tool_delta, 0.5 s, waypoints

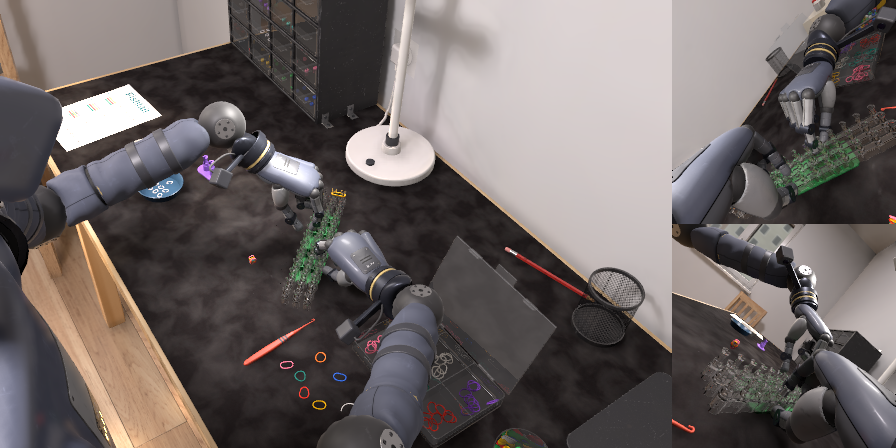R 22 830 765, -36 76 54, -47 -65 60, 3, tips 15 36 123, 15 62 125, 7 45 63, -10 43 56, -22 42 51. L -12 801 829, 18 98 -4, -97 18 14, 3, tips 15 -34 124, 16 -59 125, 7 -45 63, -10 -43 56, -22 -42 51. Camera 850, 3 69 72, 100 -5 0

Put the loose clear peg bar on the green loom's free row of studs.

R501497502501500500497t501500500i501495499m500500500r500499500l501499501 L492501478515508500503t500503501i500497501m500501509r500502506l501504506
